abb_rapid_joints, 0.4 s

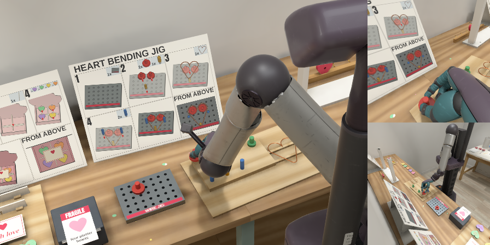R joints -55 47 -9 111 72 -36 31, 509 308 88, 46 46 -76, 70 -71 0, 4, tips 15 33 124, 16 60 125, 6 44 73, -10 40 65, -21 39 58. Torso joints 663. Camera -531 434 1197, 72 -7 -69, -17 -98 -8
MoveAbsJ [-54.5,46.9,-8.8,110.9,72.0,-36.3,30.9], vmax, fine, tool0;
g_MoveTo 3.5;
Set_thumb [15.1,33.3,124.5];
Set_index [15.7,59.7,125.4];
Set_middle [6.3,44.0,73.0];
Set_ring [-9.6,40.3,64.8];
Set_little [-20.9,39.3,58.5];
Set_torso [662.7];

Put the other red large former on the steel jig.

MoveAbsJ [-57.7,48.1,-6.1,105.3,64.6,-32.7,27.5], vmax, fine, tool0;
g_MoveTo 0.7;
Set_thumb [15.3,35.2,124.0];
Set_index [15.9,58.1,124.9];
Set_middle [6.3,43.9,72.8];
Set_ring [-9.7,40.3,64.7];
Set_little [-20.7,39.3,58.4];
